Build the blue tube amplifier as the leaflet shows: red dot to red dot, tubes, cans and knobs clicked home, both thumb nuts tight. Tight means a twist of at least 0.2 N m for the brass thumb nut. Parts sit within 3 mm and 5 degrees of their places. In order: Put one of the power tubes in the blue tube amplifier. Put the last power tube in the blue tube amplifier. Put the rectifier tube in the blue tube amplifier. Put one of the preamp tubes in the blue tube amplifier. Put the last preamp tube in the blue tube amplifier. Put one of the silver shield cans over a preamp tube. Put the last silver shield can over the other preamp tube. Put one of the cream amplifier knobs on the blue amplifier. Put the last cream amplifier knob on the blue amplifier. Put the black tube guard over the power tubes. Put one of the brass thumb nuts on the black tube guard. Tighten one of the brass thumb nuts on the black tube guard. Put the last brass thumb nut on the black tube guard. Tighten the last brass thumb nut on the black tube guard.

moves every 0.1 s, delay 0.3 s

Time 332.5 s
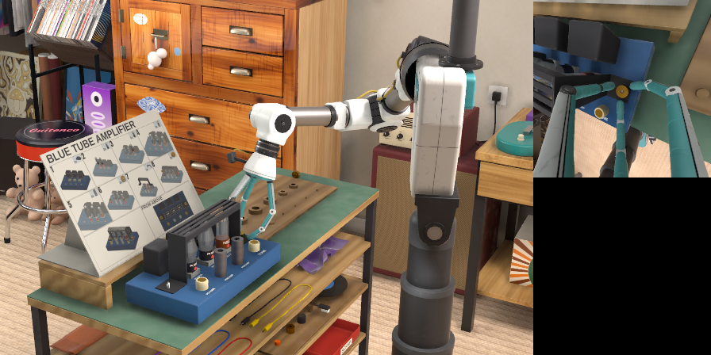C521 R487726740475591467555541572038t500477699i518513698m472511700e580667810

R496499498499458504500i504501502m509501499
Ri504501502m506501499
Rm503500500
Ri503502501m500499500
Ri503502501
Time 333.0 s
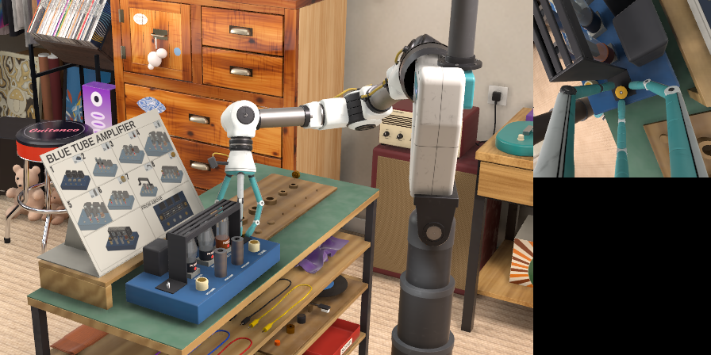C521 R486726740500590457490543590033t500477699i520510699m480512699e568666806

Rm499500500
Rt500505500i496499500m504498500
R501500500501501500500i495498500
R502500500m504498500
R502500500501502500500t500505500i495498500m501500500
Rt500501500i495498500m500501500
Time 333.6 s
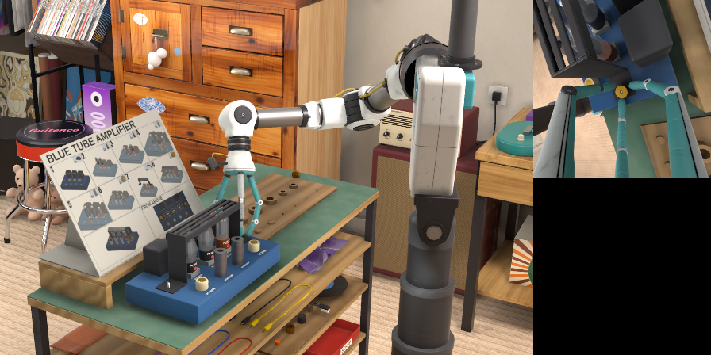C521 R486726740501590457488543590030t500480699i519510700m481511700e567666806

R501499499500502500500t500505499i493497498m507496498
Rt500507498i492496497m510494497
R501499499500502499500t500508497i492496497m510494497
R502500499500514498500
R504500498500535497500t500507498i492496497
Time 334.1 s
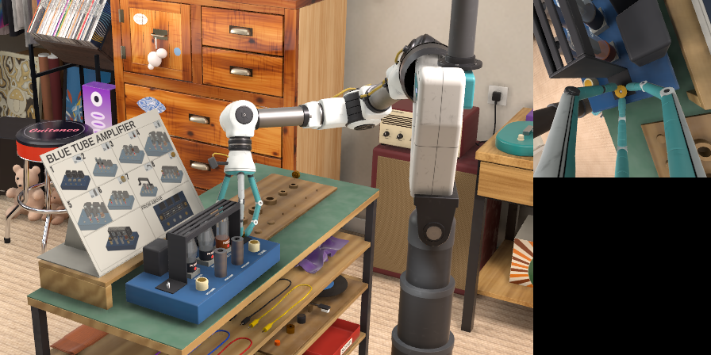C521 R487727740500591458490542590022t500483700i514507699m484510699e568666806

R506500497500555497500i490496497m510494497
R508500495499567498500t500506498i489496496m511492496e546502510
R508500493498572498500t500507498i487496496m511491496e545516499
R506500492497574498500t500508498i485497495m510489496e536525490
R504500493496565498500t500509498i481498494m507487497e524525486
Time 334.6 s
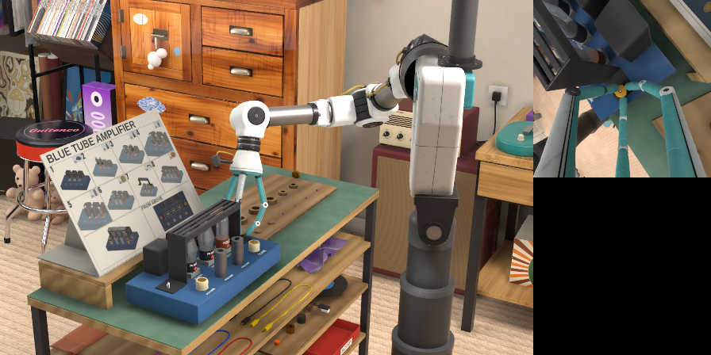C521 R487727741484591462534542584017t500486698i514504699m489511698e577665810

R502499495496544499500t500510497i479498493m504484497
Rt500512496i478498492m502482497
R499500498499510499500t500512496i478498492m502479496
Rt500513495i478498492m503477495
Rt500514495i477498492m504475495
